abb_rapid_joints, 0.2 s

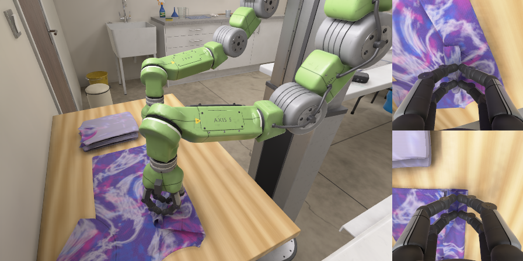R joints -15 -46 80 51 150 97 -21, 392 -118 36, 7 1 -100, -99 -11 -7, 0, tips 19 -8 145, 18 6 145, -18 8 145, -18 -7 145. L joints -3 -23 42 79 39 -114 13, 426 173 35, 7 -4 -100, -88 46 -8, 0, tips 19 8 146, 18 -6 145, -18 -7 145, -18 8 145. Torso joints 800. Base. Camera 465 533 518, -28 -78 -57, -94 33 1
T_ROB_R: MoveAbsJ [-14.7,-46.2,79.8,51.3,150.0,96.7,-21.2], vmax, fine, tool0;
T_ROB_R: g_MoveTo 0.0;
T_ROB_R: Set_thumb [18.7,-8.4,145.3];
T_ROB_R: Set_index [18.4,6.0,145.0];
T_ROB_R: Set_middle [-18.4,7.5,144.7];
T_ROB_R: Set_ring [-18.4,-6.9,144.8];
T_ROB_L: MoveAbsJ [-2.8,-23.5,42.0,78.6,39.4,-113.8,12.7], vmax, fine, tool0;
T_ROB_L: g_MoveTo 0.0;
T_ROB_L: Set_thumb [18.6,8.3,145.6];
T_ROB_L: Set_index [18.4,-6.5,145.0];
T_ROB_L: Set_middle [-18.4,-7.5,145.0];
T_ROB_L: Set_ring [-18.4,8.0,144.9];
Set_torso [800.3];
Set_base [0.0,0.0,0.0];

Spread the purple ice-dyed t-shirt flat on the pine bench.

T_ROB_R: MoveAbsJ [-15.4,-48.8,79.6,54.0,150.5,94.5,-19.6], vmax, fine, tool0;
T_ROB_R: g_MoveTo 3.9;
T_ROB_R: Set_thumb [18.7,-10.0,147.0];
T_ROB_R: Set_index [18.4,9.9,146.8];
T_ROB_R: Set_middle [-18.4,9.9,146.6];
T_ROB_R: Set_ring [-18.4,-10.7,146.7];
T_ROB_L: MoveAbsJ [-3.1,-25.5,41.8,80.8,38.9,-112.2,11.2], vmax, fine, tool0;
T_ROB_L: g_MoveTo 1.1;
T_ROB_L: Set_thumb [18.6,10.4,146.0];
T_ROB_L: Set_index [18.4,-10.5,146.4];
T_ROB_L: Set_middle [-18.4,-10.3,146.4];
T_ROB_L: Set_ring [-18.4,10.3,146.2];
Set_base [-0.1,0.2,0.0];
